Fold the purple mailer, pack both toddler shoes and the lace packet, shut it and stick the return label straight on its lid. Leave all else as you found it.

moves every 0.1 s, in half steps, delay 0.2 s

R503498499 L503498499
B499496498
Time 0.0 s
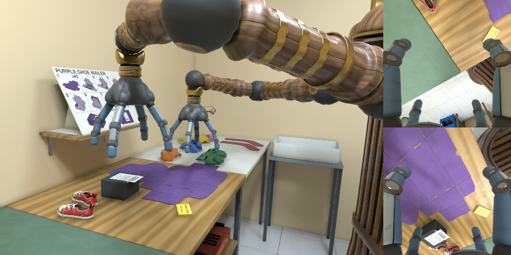C509 R498570561500600500481500402196t500390679i609500679m500609679r391500679e582511622 L454546446500600500519500598195t500610679i610500679m500390679r390500679e500479352

B498487494
L504498501 B496475488
B493464483
B491455478
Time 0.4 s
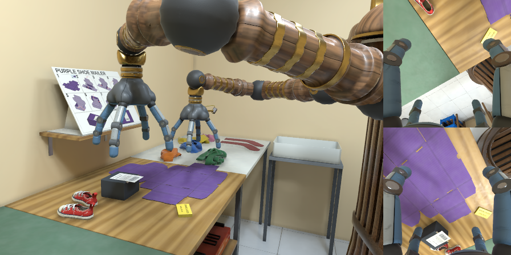C509 R500570565500600500480500402196t500390679i609500679m500609679r391500679e584511625 L455546451500600500520499598195t500610679i610500679m500390679r390500679e500479356

B490448475
B489443473
B488442472
B489445473
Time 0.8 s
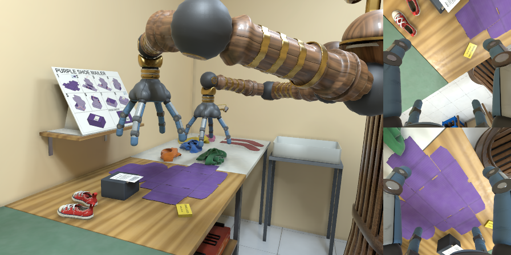C509 R517570595500600500473500404196t500390679i609500679m500609679r391500679e603511646 L464546485500600500527500596195t500610679i610500679m500390679r390500679e501479383

B490450475
B492457478
B494466483
B496476489
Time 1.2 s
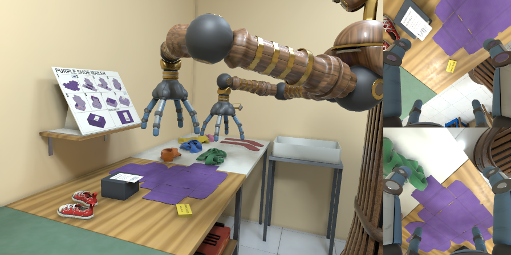C509 R539571626500600499465499406196t500390679i609500679m500609679r391500679e629511670 L477546521500600499535501594195t500610679i610500679m500390679r390500679e506479417

B498488494
hold
hold
hold
